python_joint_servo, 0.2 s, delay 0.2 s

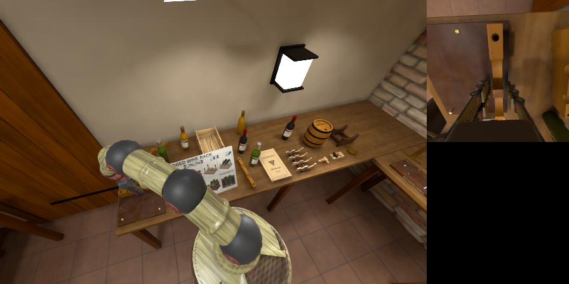R joints -11 52 28 61 -13 48 -37, 683 87 868, -12 -19 -97, 85 -53 0, 36. Torso joints 379. Base. Camera 33 135 1867, 42 -50 -76, -76 -65 1
arm.servo_j([-0.199, 0.915, 0.494, 1.065, -0.219, 0.832, -0.646])
arm.gripper.move(0.036)
torso.move(0.379)
base.move(0.000, 0.000, 0.000)

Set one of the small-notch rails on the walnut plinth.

arm.servo_j([-0.199, 0.862, 0.490, 1.096, -0.214, 0.857, -0.654])
base.move(0.000, 0.000, -0.001)
